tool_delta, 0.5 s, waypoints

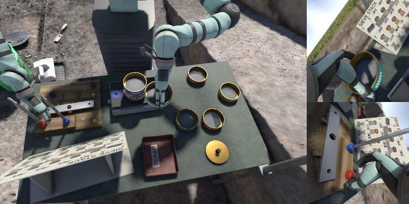R -456 791 325, -20 93 -29, 82 0 -57, 55, tips 13 6 104, 17 74 105, 4 73 105. L 48 618 357, 0 100 0, 0 0 100, 81, tips 13 18 99, 18 -96 101, 4 -94 102. Base. Camera 1587, 4 89 46, 100 -4 0

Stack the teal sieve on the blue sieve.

R500500500t500500500i500500500m500499500 L551546405500500500500t499488504i500511504m500505501 B500500500
